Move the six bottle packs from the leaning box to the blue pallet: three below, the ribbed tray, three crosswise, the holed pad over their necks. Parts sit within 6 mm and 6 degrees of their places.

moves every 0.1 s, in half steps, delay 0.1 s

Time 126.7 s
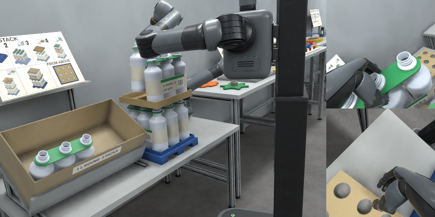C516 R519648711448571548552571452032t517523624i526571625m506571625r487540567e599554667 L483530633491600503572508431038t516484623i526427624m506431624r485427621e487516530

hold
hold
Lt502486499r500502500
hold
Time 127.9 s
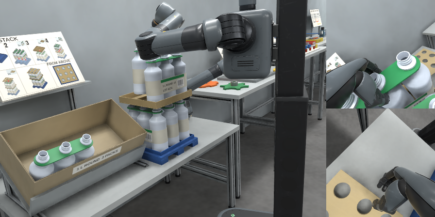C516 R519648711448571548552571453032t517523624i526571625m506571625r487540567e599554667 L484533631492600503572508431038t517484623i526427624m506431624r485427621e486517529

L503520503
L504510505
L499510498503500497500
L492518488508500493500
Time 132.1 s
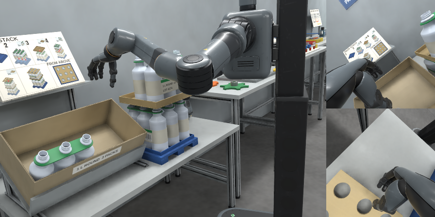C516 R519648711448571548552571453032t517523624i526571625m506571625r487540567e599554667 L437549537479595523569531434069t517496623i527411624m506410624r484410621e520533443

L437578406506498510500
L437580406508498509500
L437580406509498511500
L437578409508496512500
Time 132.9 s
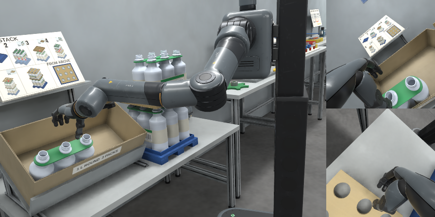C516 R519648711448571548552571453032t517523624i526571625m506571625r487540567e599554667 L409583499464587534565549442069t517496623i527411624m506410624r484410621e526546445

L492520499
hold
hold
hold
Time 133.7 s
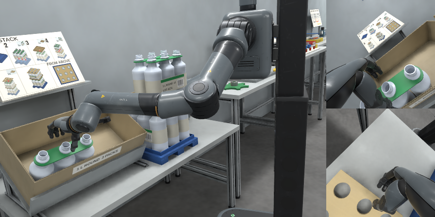C516 R519648711448571548552571453032t517523624i526571625m506571625r487540567e599554667 L404593500463587534564550442069t517496623i527411624m506410624r484410621e522552452

L483542517t500494500i499507500m500505500r500504500
L488530511m500505500r500504500
L494516505t500495500i499506500m500505500r500505500
L497508503t500495500i499505500m500505500r500505500
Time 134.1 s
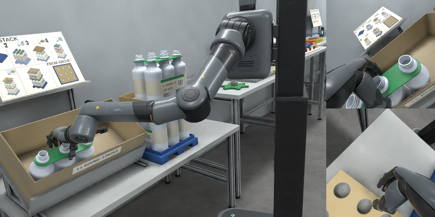C516 R519648711448571548552571453032t517523624i526571625m506571625r487540567e599554667 L399603503463587534564550442059t517491623i527417624m506415624r484414621e517557459

Li499505500m500505500r500505500
Lt500501500i500500501m500505500r500505500
Lt500501500m500505500r500505500
Lm500505500r500500499
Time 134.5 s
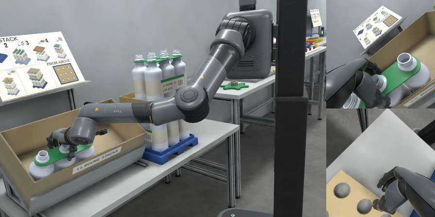C516 R519648711448571548552571453032t517523624i526571625m506571625r487540567e599554667 L399604504463587534564550442053t517489623i527419625m506421624r484419621e517557460

Lt500495500i500503500m500499500r500501500
L500496500t501489500i500506499m500500499r500502500
L498470501497498497500t501484498i499509498m500502499
L495438504492500494500t501485498m500504499r500503499
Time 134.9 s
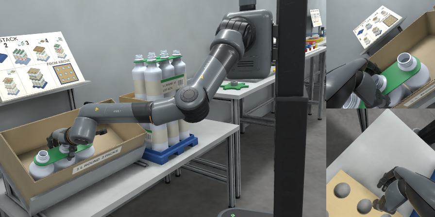C516 R519648711448571548552571453032t517523624i526571625m506571625r487540567e599554667 L399603504464587533565549441049t517487624i526421625m506422624r484420621e517557460

L494406508488500489500t501484498i499509499m500506500r500504499
L491382511487500485500i499510499
L488372511486500483500
L488374511486500483500t500486498i499510499m500504499r500503500e461426494
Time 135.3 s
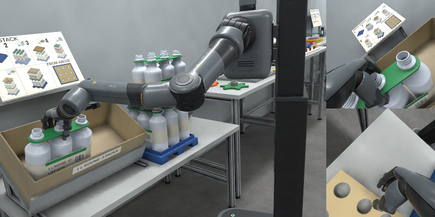C516 R519648711448571548552571453032t517523624i526571625m506571625r487540567e599554667 L398582505472593525569537437041t517483623i526423624m506426624r485422621e513546454

L488376511486500483500r500503500
L489384509486500483500
L494408508489500488500
L495434504493500492500t502487498m500502500r500504500
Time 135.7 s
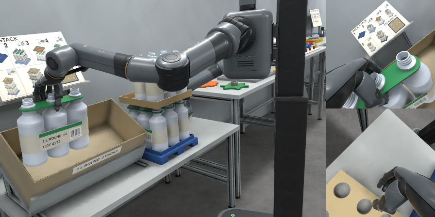C516 R519648711448571548552571453032t517523624i526571625m506571625r487540567e599554667 L396556507484598514572521434039t516482623i526424624m506428624r485423621e504531456

L498466501496500495500
hold
hold
L500498500
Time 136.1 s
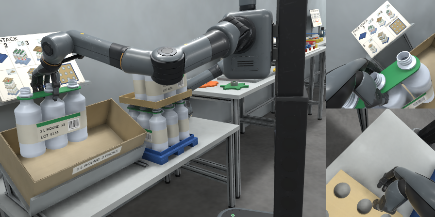C516 R519648711448571548552571453032t517523624i526571625m506571625r487540567e599554667 L395550507487598512573517434039t517481623i526424624m506428624r485424621e501527458

hold
L500498503
hold
hold
hold
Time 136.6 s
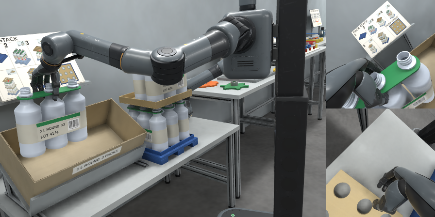C516 R519648711448571548552571453032t517523624i526571625m506571625r487540567e599554667 L395550507487598512573518434039t517481623i526424624m506428624r485424621e501527458

L503486531497500500500
L504470565495500497500
L506460601493500495500
R501502502 L510454624492500497500i499510499r500503500
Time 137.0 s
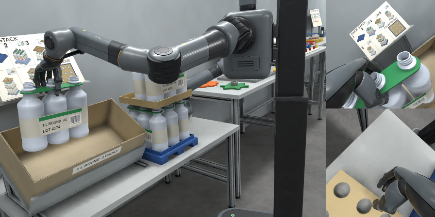C516 R519647711448571548552571453032t517523624i526571625m506571625r487540567e599554667 L396546516489599509573515434039t517481623i526424624m506428624r485424621e498526461

L515454630493500498500
L519456629496500498500
L524460628496500498500
L527464628e470478569
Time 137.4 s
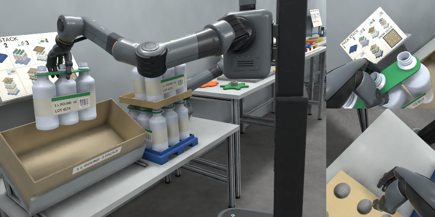C516 R519648711448571548552571453032t517523624i526571625m506571625r487540567e599554667 L399537545491599505573510433038t517481623i526424625m506428624r485425621e490524474

L528466630499500498500
R500500500 L528468630499500498500r500503499
L532468628497500500500
L538470629497500500500
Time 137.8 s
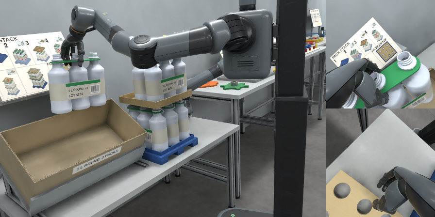C516 R519648711448571548552571453032t517523624i526571625m506571625r487540567e599554667 L405530573493600502574507433038t517481623i526424625m506428624r485426621e483519492

L550474624
L564480619500502500500
L576486612
L585492604498500501500e506488559
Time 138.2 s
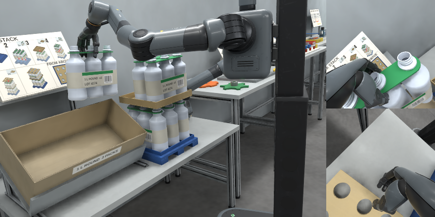C516 R519648711448571548552571453032t517523624i526571625m506571625r487540567e599554667 L417525600493600501573506432038t517481623i526424625m506428624r485426621e482515511

L594498599e508490554
L597498593500500500500
L601500592
L600500591
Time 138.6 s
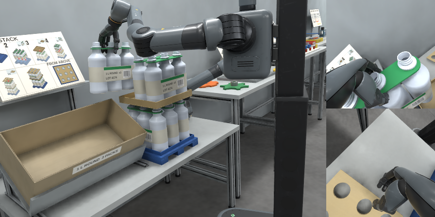C516 R519648711448571548552571453032t517523624i526571625m506571625r487540567e599554667 L441525624493600500574505433038t517481623i526424625m506428624r485426621e485513527

L599498592
L596500589
L580506574e528488560
L559516555e524494543
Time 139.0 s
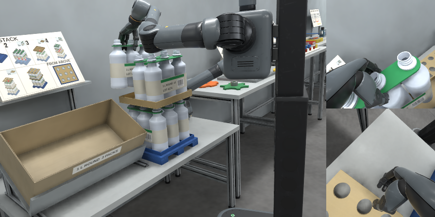C516 R519648711448571548552571453032t517523624i526571625m506571625r487540567e599554667 L459526642493600500573505432038t517481623i526424625m506428624r485426621e490512538

L535526531e513504524
L515532511
L504522502
hold
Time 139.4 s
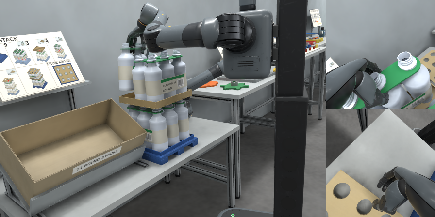C516 R519648711448571548552571453032t517523624i526571625m506571625r487540567e599554667 L466532648493600500574505432038t517481623i526424625m506428624r485426621e493513544

hold
hold
hold
hold
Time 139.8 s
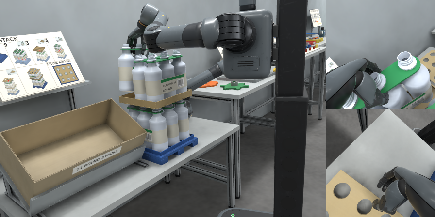C516 R519648711448571548552571453032t517523624i526571625m506571625r487540567e599554667 L466532648493600500573505432038t517481623i526424625m506428624r485426621e493513544

L500500497
hold
L500498497
hold
hold
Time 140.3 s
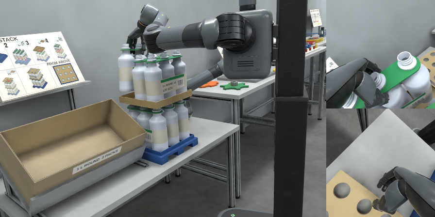C516 R519648711448571548552571453032t517523624i526571625m506571625r487540567e599554667 L466532648493600500573505432038t517481623i526424625m506428624r485426621e493513544

L510502494503500497500
L519506489505500496500
L515516490503500497500
L507526496
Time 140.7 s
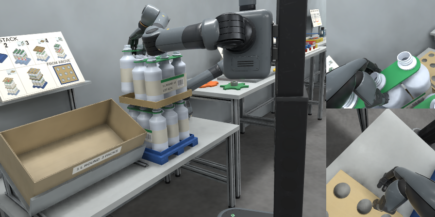C516 R519648711448571548552571453032t517523624i526571625m506571625r487540567e599554667 L468533646495600503574506432038t517481623i526424625m506428624r485426621e492515542

L504520505
L504508507500500497500
L499510498505500496500
L492520488506502495500
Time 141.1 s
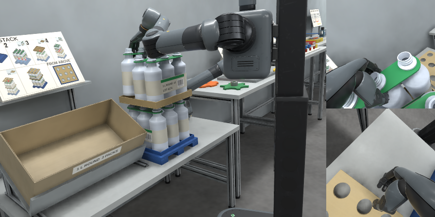C516 R519648711448571548552571452032t517523624i526571625m506571625r487540567e599554667 L469537647496600503574505433038t517481623i526424625m506428624r485426621e492518541

L487526482508500493500
L486528483508500493500
L492518491
L500504497t500487498i500509498r499501500
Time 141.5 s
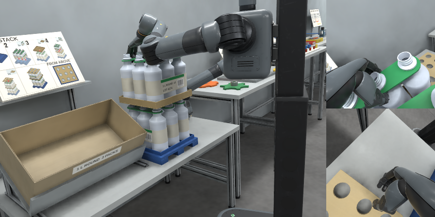C516 R519648711448571548552571453032t517523624i526571625m506571625r487540567e599554667 L466543644501600508574505432038t517481623i526424625m506428624r485426621e490524536

hold
hold
L500500500t501491499i500506500r499502500
Lt500497500i500502500m500501500r500501500
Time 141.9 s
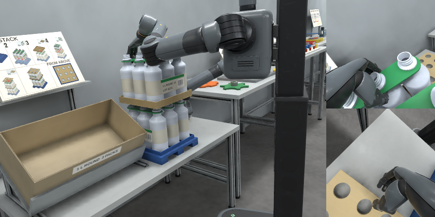C516 R519648711448571548552571453032t517523624i526571625m506571625r487540567e599554667 L467543644501600508574505432038t516481623i526425624m506428624r485425621e490524536

Lt500501500i500499500m500499500r500499500
Lt500501500i500499500r500499500
Lt500501500i500499500m500498500r500498500
Lt501502500i500498500m500497500r500498500
Lt501506500i501495500m500492500r499494500
Lt501512500i501488500m500486500r499489500
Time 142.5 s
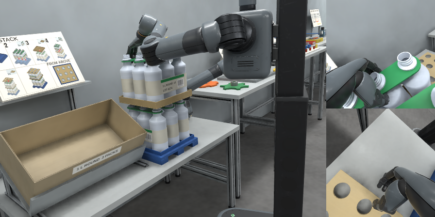C516 R519648711448571548552571453032t517523624i526571625m506571625r487540567e599554667 L467543644501600508574505432044t516484623i526422624m506426624r485423621e490524536

Lm500487500r499489500
Li501494500
hold
hold
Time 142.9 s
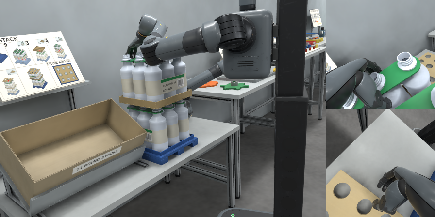C516 R519648711448571548552571453032t517523624i526571625m506571625r487540567e599554667 L467543644501600508574505432068t517496623i527411624m506411624r484411621e490524536

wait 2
R498502501 L499494498t500500501
R494518505 L499468498m500499501
R489536509 L499438498
R486542512 L495420494
